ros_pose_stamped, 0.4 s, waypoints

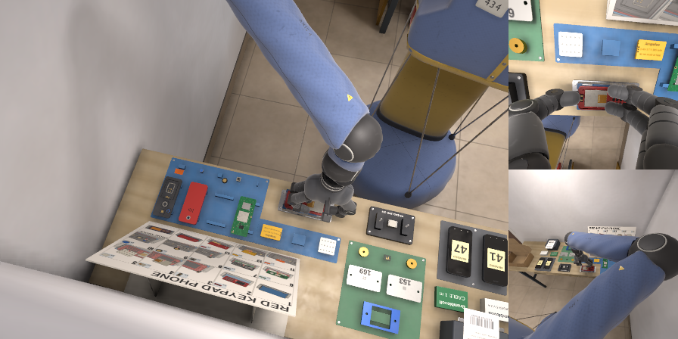R 686 -218 49, 8 -2 -100, 22 -97 4, 40, tips 0 -32 159, 15 31 160, -15 31 160. Base. Camera 1007 -214 1012, -33 -20 -92, -46 89 -3
pose: {position: {x: 0.6862, y: -0.2184, z: 0.0493}, orientation: {x: 0.993, y: 0.111, z: 0.038, w: 0.016}}
gripper: {position: 0.0404}
thumb: {thumb_x: 0.0000, thumb_y: -0.0320, thumb_z: 0.1587}
index: {index_x: 0.0152, index_y: 0.0313, index_z: 0.1604}
middle: {middle_x: -0.0152, middle_y: 0.0306, middle_z: 0.1602}
base: {forward: 0.0000, left: 0.0000, turn_left: 0.000}

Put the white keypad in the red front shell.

pose: {position: {x: 0.7453, y: -0.1658, z: 0.0422}, orientation: {x: 0.993, y: 0.111, z: 0.024, w: 0.008}}
thumb: {thumb_x: 0.0000, thumb_y: -0.0325, thumb_z: 0.1588}
index: {index_x: 0.0152, index_y: 0.0309, index_z: 0.1603}
middle: {middle_x: -0.0152, middle_y: 0.0309, middle_z: 0.1602}
